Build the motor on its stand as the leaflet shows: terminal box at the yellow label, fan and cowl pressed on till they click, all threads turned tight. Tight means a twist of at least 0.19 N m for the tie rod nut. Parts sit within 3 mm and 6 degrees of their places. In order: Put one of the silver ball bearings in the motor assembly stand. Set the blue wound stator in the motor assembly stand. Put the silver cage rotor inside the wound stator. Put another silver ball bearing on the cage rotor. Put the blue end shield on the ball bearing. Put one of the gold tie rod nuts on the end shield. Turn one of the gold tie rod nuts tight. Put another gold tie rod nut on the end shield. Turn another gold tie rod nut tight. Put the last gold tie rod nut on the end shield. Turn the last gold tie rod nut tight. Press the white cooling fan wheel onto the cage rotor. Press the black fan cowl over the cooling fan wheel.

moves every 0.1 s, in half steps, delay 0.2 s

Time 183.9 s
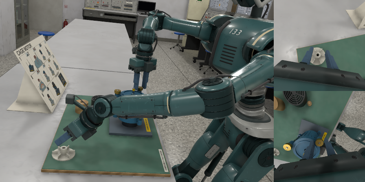C521 R516596516500600501571499570034e529532589 L455621442437573525537501593040e555556401

R500500500500388500500e500496500
R500500500500388500500
R500500500500388500500
R500502500500388500500
R500500500500390500500
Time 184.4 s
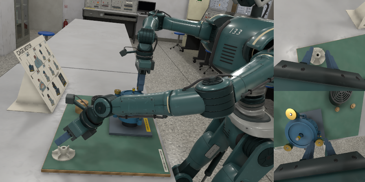C521 R516596516500600501476499597034e529532589 L455621442437573525537501593040e555555401

R500500500500388500500
R500500500500388500500e500498500
R500500500500388500500
R500500500500388500500
R500500500500390500500
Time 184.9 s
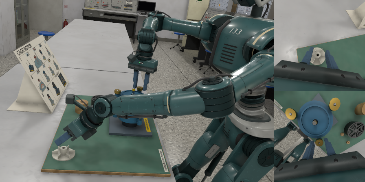C521 R516596516500600501404499528034e529533589 L455621442437573525537501593040e555555401

R500500500500390498500
R500500500500388498500
R500500500500388500500e500492498
R500500500500388500500
R500500500500388500500
